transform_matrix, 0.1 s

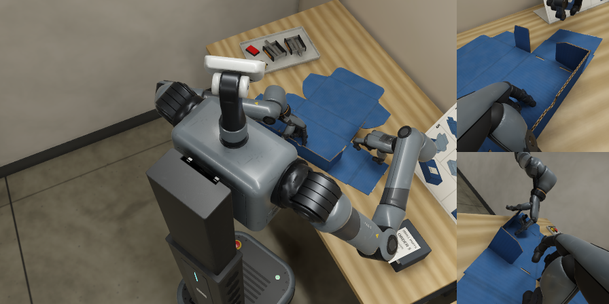R 512 -189 886, 2 22 -98, 5 97 22, 30, tips 18 15 108, 27 78 109, 6 44 75, -13 40 67. L 417 54 832, -41 -16 -90, -86 40 32, 74, tips 16 21 117, 28 -96 126, 6 -44 75, -13 -40 66. Base. Camera -396 -409 2219, 39 38 -84, 65 -76 -5
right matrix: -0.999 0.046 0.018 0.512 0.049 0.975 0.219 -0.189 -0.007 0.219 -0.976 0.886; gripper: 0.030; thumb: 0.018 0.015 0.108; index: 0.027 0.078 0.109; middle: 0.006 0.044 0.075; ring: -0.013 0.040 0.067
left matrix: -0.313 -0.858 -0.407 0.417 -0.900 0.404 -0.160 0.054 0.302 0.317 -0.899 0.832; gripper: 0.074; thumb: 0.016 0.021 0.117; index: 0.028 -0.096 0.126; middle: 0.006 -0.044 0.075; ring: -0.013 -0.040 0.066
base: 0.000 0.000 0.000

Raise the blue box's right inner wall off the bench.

right matrix: -1.000 -0.005 -0.011 0.498 -0.007 0.979 0.203 -0.233 0.009 0.203 -0.979 0.856; thumb: 0.017 0.014 0.108; index: 0.026 0.078 0.109
left matrix: -0.306 -0.847 -0.434 0.412 -0.904 0.402 -0.148 0.056 0.300 0.347 -0.889 0.816; gripper: 0.059; thumb: 0.015 0.017 0.119; index: 0.028 -0.093 0.127
